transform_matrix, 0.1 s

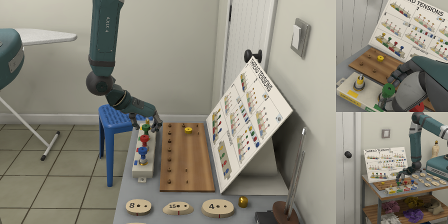R 486 75 76, 11 31 -94, 96 -29 1, 38, tips 15 20 124, 21 73 125, 4 73 126. Camera 329 -836 615, 22 86 -46, 97 -25 0
matrix: 0.274 0.956 0.107 0.486 0.905 -0.294 0.309 0.075 0.327 0.012 -0.945 0.076; gripper: 0.038; thumb: 0.015 0.020 0.124; index: 0.021 0.073 0.125; middle: 0.004 0.073 0.126

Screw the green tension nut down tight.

matrix: -0.022 1.000 0.009 0.486 0.996 0.021 0.085 0.076 0.084 0.011 -0.996 0.077; index: 0.020 0.073 0.125
